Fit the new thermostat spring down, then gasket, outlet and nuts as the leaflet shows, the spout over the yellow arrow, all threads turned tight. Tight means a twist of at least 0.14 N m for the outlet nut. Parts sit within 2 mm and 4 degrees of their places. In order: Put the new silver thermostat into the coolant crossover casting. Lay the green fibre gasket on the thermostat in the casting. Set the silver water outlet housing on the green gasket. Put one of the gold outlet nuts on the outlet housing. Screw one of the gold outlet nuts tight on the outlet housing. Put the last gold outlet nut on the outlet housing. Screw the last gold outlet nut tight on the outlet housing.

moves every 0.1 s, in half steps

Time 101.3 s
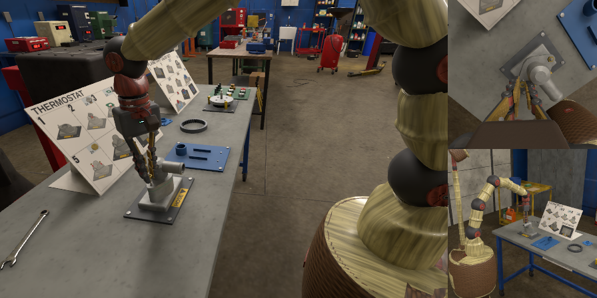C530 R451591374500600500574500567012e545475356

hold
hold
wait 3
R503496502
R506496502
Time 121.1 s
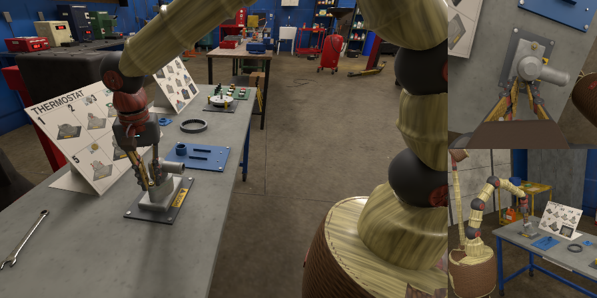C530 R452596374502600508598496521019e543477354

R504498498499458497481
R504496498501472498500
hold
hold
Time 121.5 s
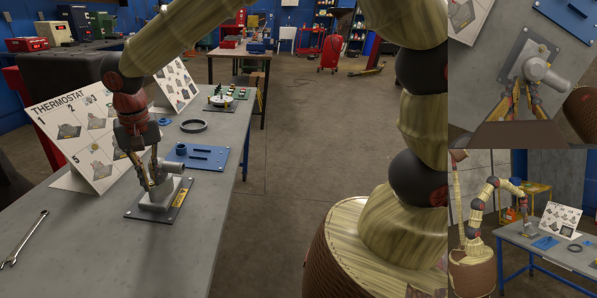C530 R452596373501600509593495537013e543477354

hold
hold
hold
hold
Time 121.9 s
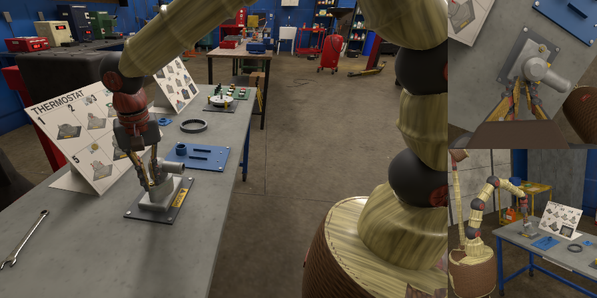C530 R452596373502600509593495536012e543477354

R502498501499502502500
R502498501499518502500
R502498501501536503500
R502498501499546504500
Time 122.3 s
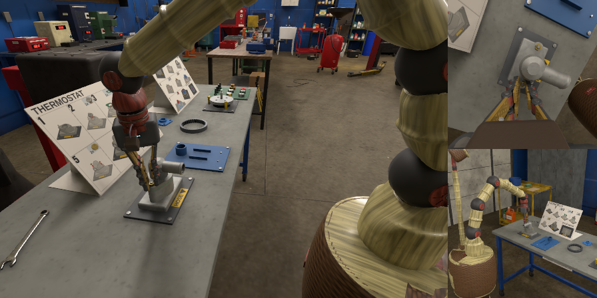C530 R452596373502600509597496526012e543477354

R503498499501548506500
R503498499501550506500
R503498499502546504500
R503498502501530503500
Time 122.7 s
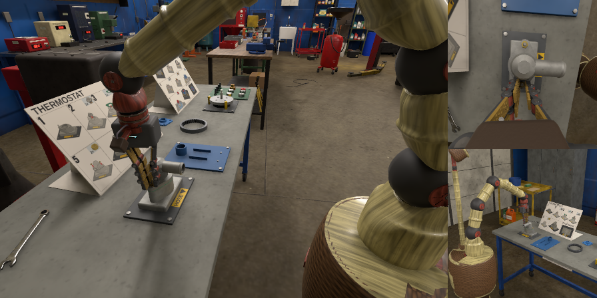C530 R452596374502600509600499490012e543477354

R501498498499512502500
hold
hold
R503496499499500502510
R502496501499500502508
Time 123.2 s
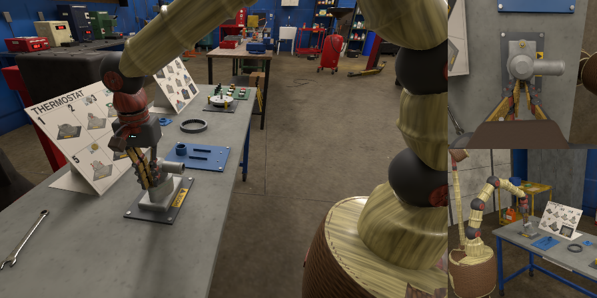C530 R452596374502600509599500488011e543477354

hold
hold
hold
hold
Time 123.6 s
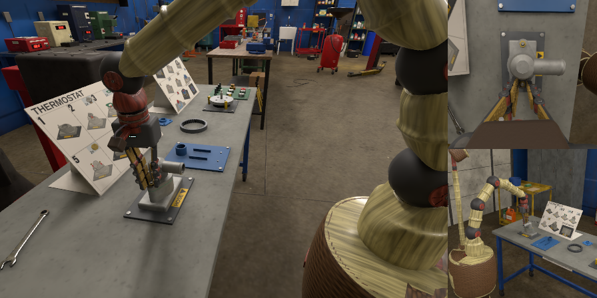C530 R452596374501600509599500488020e543477354

hold
hold
R504480498
R502460494
R501438488
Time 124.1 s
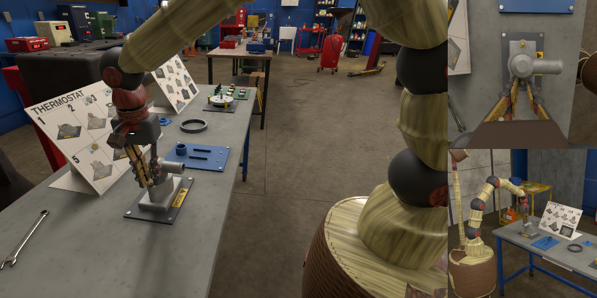C530 R452593373501600509599500488019e545476353

R504428486499498502500
R517422485499486509500
R534424484501472517540
R552430486502460526500e606448489
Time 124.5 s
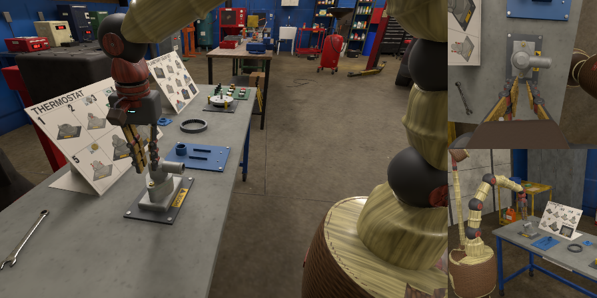C530 R454578370494599509600506497019e556470351

R560440489505454529500e619452490
R560446492508452532500e625462489
R559452491511454531500e625474489
R554452490513458528500e619482487
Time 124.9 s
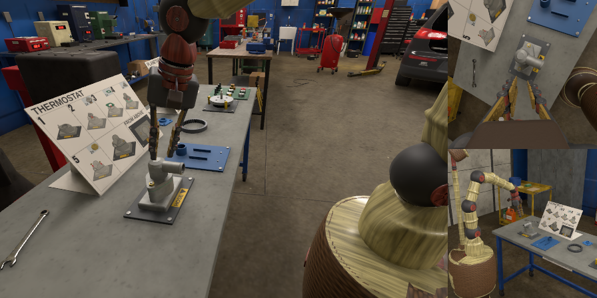C530 R466567368469595509592527530028e583461347

R549458492512462525500e603490489
R531472497507476514500e561496495
Re520498499
hold
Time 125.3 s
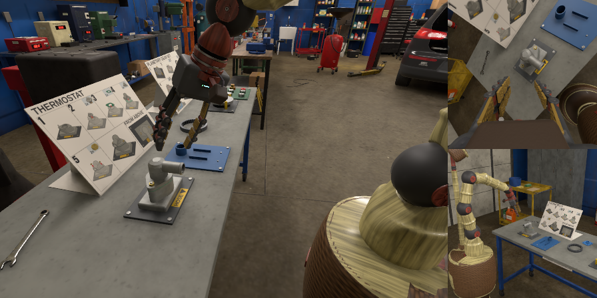C530 R473561366457590508581535548060e598460345

R500500500
hold
hold
hold
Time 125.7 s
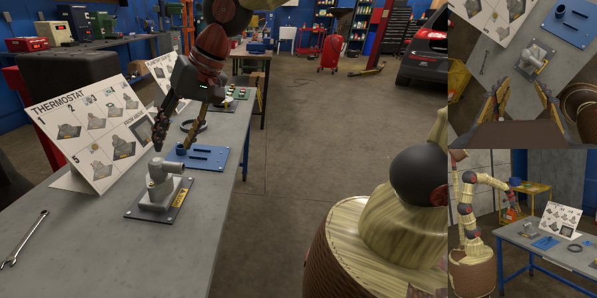C530 R472562366458590508581534547059e598460345

hold
hold
hold
hold
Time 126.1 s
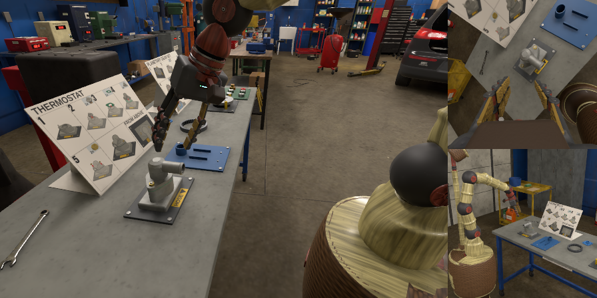C530 R472562366458590508581534547059e597460345

hold
hold
hold
hold
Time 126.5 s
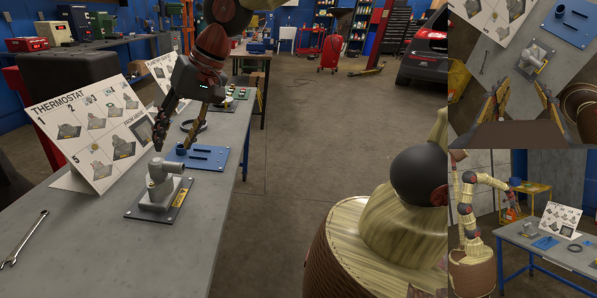C530 R472562366458590508581534547059e597460345

hold
